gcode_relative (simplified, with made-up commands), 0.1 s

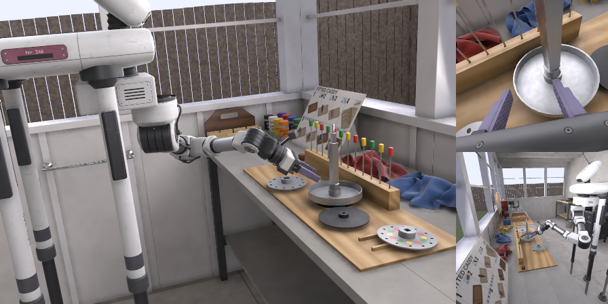R 709 -57 928, 79 -24 -57, -30 -95 -1, 62. Base. Camera 111 -1238 1376, 25 93 -26, 96 -28 -8

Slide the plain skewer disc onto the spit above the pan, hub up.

G91 G1 X-4.0 Y22.8 Z4.2 A0.1 B0.6 C0.0 S61.9
